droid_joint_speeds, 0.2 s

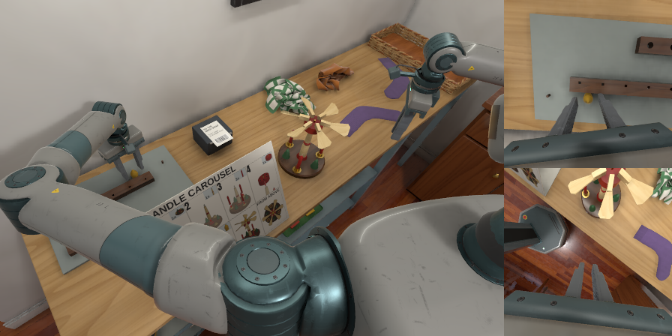R joints 95 55 -89 122 -84 97 10, 497 -288 296, -4 -7 -100, 85 -53 0, 19. L joints 68 58 -85 73 -97 73 -125, 627 536 54, 0 0 -100, -65 76 0, 50. Torso joints 815. Base. Camera -1 299 885, 57 -17 -80, -18 -98 9

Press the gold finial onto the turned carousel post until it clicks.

[0.00, 0.00, 0.00, 0.00, 0.00, 0.00, 0.00, 0.85, -0.03, -0.02, 0.00, -0.03, 0.00, -0.03, -0.01, 0.61, 0.000, 0.000, 0.000, 0.00]
